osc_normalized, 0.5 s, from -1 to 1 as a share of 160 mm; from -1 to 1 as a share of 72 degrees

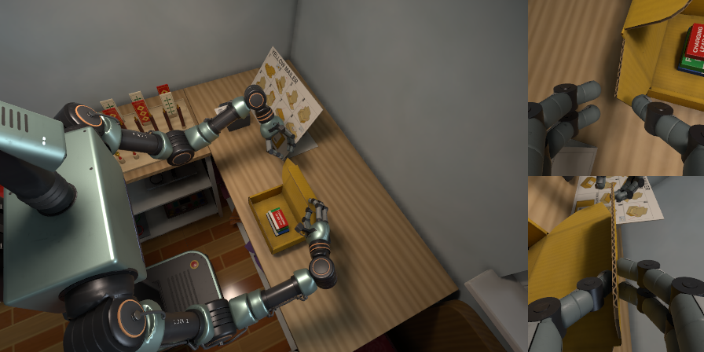R 624 -71 227, 39 89 -24, 54 0 84, 0, tips 0 -7 145, 12 7 145, -12 7 146. L 641 164 209, 30 -53 -79, -95 -26 -18, 26, tips 0 22 146, 12 -21 146, -12 -21 146. Base. Camera 290 -351 1082, 23 45 -86, 91 -40 4

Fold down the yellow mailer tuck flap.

[0.006, -0.001, 0.017, 0.000, 0.037, 0.000, 0.88, 0.000, -0.122, 0.046, 0.000, 0.108, 0.034, 0.000, 0.144, 0.048, 0.000, 0.000, 0.000, 0.000, 0.000, 0.000, 0.59, 0.000, 0.000, 0.000, 0.000, 0.000, 0.000, 0.000, 0.000, 0.000, 0.000, 0.000, 0.000]
